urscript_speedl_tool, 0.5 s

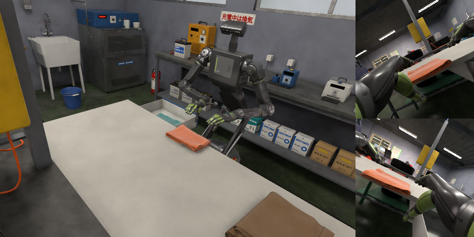R 161 704 1346, -33 65 -69, -47 -74 -48, 96, tips 15 -12 123, 21 104 125, 4 106 125, -12 107 122, -28 104 102. L 271 702 1232, -68 64 -36, 46 75 47, 96, tips 15 12 123, 21 -104 125, 4 -106 125, -13 -107 122, -28 -101 104. Base. Camera 1549, 4 47 88, 100 -8 0

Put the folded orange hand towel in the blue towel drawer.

speedl(in_tool([0.047, 0.019, 0.127, -0.15, 0.00, -0.04]), a=5) # right
rq_move(0) # right
set_thumb([0.000, 0.000, 0.000]) # right
set_index([0.000, 0.000, 0.000]) # right
set_middle([0.000, 0.000, 0.000]) # right
set_ring([0.000, 0.000, 0.000]) # right
set_little([0.000, 0.000, 0.000]) # right
speedl(in_tool([-0.103, -0.019, 0.089, 0.15, -0.01, 0.03]), a=5) # left
rq_move(0) # left
set_thumb([0.000, 0.000, 0.000]) # left
set_index([0.000, 0.000, 0.000]) # left
set_middle([0.000, 0.000, 0.000]) # left
set_ring([0.000, 0.000, 0.000]) # left
set_little([0.000, 0.000, 0.000]) # left
set_base([0.000, 0.000, 0.000])
